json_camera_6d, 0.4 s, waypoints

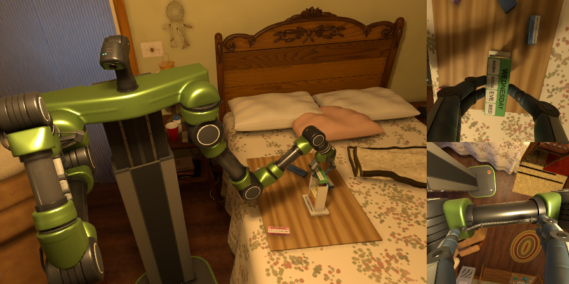R -382 95 758, 7 83 55, 37 49 -79, 126, tips 0 -75 146, 12 74 147, -12 74 147. L 499 146 1386, 4 78 62, 100 -8 3, 30, tips 0 22 145, 12 -25 147, -12 -24 147. Base. Camera 1881, -7 -83 -55
{"right": {"position": [-0.382, 0.095, 0.758], "rotation": [0.926, -0.257, 0.277, 0.372, 0.493, -0.786], "gripper": 0.126, "thumb": [0.000, -0.075, 0.146], "index": [0.012, 0.074, 0.147], "middle": [-0.012, 0.074, 0.147]}, "left": {"position": [0.499, 0.146, 1.386], "rotation": [-0.069, -0.618, 0.783, 0.997, -0.077, 0.027], "gripper": 0.030, "thumb": [0.000, 0.022, 0.145], "index": [0.012, -0.025, 0.147], "middle": [-0.012, -0.024, 0.147]}, "base": [0.000, 0.000, 0.000]}

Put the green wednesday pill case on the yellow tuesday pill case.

{"right": {"position": [-0.381, 0.095, 0.758], "rotation": [0.926, -0.257, 0.277, 0.372, 0.494, -0.786], "gripper": 0.126, "thumb": [0.000, -0.075, 0.146], "index": [0.012, 0.074, 0.147], "middle": [-0.012, 0.074, 0.147]}, "left": {"position": [0.505, 0.193, 1.417], "rotation": [-0.071, -0.616, 0.785, 0.997, -0.064, 0.040], "gripper": 0.015, "thumb": [0.000, -0.001, 0.136], "index": [0.012, -0.003, 0.139], "middle": [-0.012, -0.003, 0.139]}, "base": [0.000, 0.000, 0.000]}
